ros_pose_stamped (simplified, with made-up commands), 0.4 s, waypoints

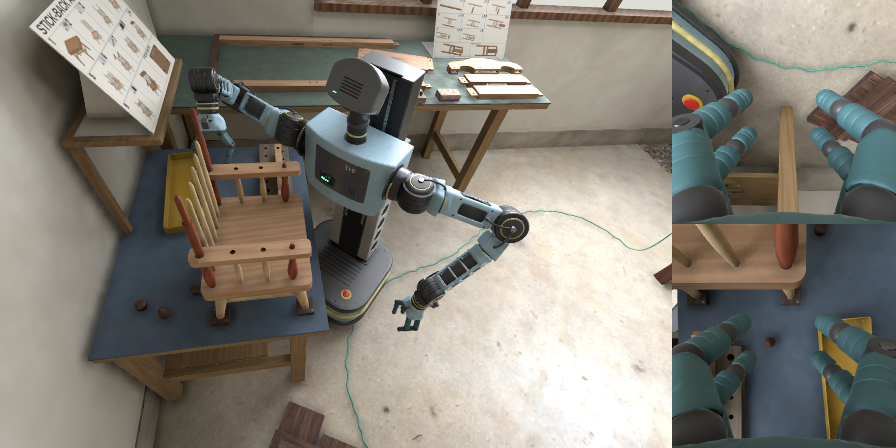R 326 -317 904, 34 34 -88, 70 -72 -1, 50, tips 19 -33 131, 19 33 131, -19 33 131, -19 -33 131. L 197 380 444, 15 -15 -98, 71 71 0, 50, tips 19 33 131, 19 -33 131, -19 -33 131, -19 33 131. Base. Camera 807 381 1595, -56 -30 -77, -56 82 9
right_pose: {position: {x: 0.3264, y: -0.3173, z: 0.9041}, orientation: {x: -0.898, y: -0.364, z: -0.229, w: 0.097}}
right_gripper: {position: 0.0501}
right_thumb: {thumb_x: 0.0186, thumb_y: -0.0334, thumb_z: 0.1314}
right_index: {index_x: 0.0186, index_y: 0.0329, index_z: 0.1311}
right_middle: {middle_x: -0.0186, middle_y: 0.0331, middle_z: 0.1310}
right_ring: {ring_x: -0.0186, ring_y: -0.0329, ring_z: 0.1311}
left_pose: {position: {x: 0.1967, y: 0.3801, z: 0.4443}, orientation: {x: 0.381, y: 0.919, z: -0.041, w: 0.096}}
left_gripper: {position: 0.0496}
left_thumb: {thumb_x: 0.0186, thumb_y: 0.0331, thumb_z: 0.1313}
left_index: {index_x: 0.0186, index_y: -0.0327, index_z: 0.1313}
left_middle: {middle_x: -0.0186, middle_y: -0.0327, middle_z: 0.1313}
left_ring: {ring_x: -0.0186, ring_y: 0.0327, ring_z: 0.1313}
base: {forward: 0.0000, left: 0.0000, turn_left: 0.000}

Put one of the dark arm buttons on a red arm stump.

right_pose: {position: {x: 0.3790, y: -0.3344, z: 0.7501}, orientation: {x: -0.909, y: -0.369, z: -0.179, w: 0.076}}
right_gripper: {position: 0.0504}
right_thumb: {thumb_x: 0.0186, thumb_y: -0.0339, thumb_z: 0.1310}
right_index: {index_x: 0.0186, index_y: 0.0332, index_z: 0.1311}
right_middle: {middle_x: -0.0186, middle_y: 0.0326, middle_z: 0.1307}
right_ring: {ring_x: -0.0186, ring_y: -0.0334, ring_z: 0.1308}
left_pose: {position: {x: 0.1966, y: 0.3801, z: 0.4441}, orientation: {x: 0.381, y: 0.919, z: -0.041, w: 0.096}}
left_gripper: {position: 0.0495}
left_thumb: {thumb_x: 0.0186, thumb_y: 0.0333, thumb_z: 0.1314}
left_index: {index_x: 0.0186, index_y: -0.0329, index_z: 0.1313}
left_middle: {middle_x: -0.0186, middle_y: -0.0329, middle_z: 0.1313}
left_ring: {ring_x: -0.0186, ring_y: 0.0329, ring_z: 0.1313}
base: {forward: 0.0001, left: 0.0001, turn_left: 0.000}
